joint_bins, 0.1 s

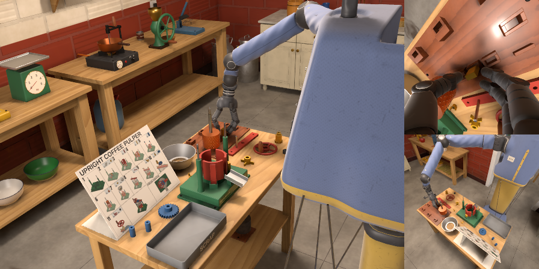R joints 89 61 -123 79 -48 19 -119, 751 -594 56, 4 27 -96, -65 -73 -23, 38, tips 0 -31 177, 15 29 178, -15 29 178. Torso joints 801. Base. Camera -177 1094 1057, 47 -75 -47, -86 -50 -6

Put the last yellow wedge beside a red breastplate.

130 126 125 131 127 122 118 63 128 128 128 128 128 128 128 128 128 128 128 128 128
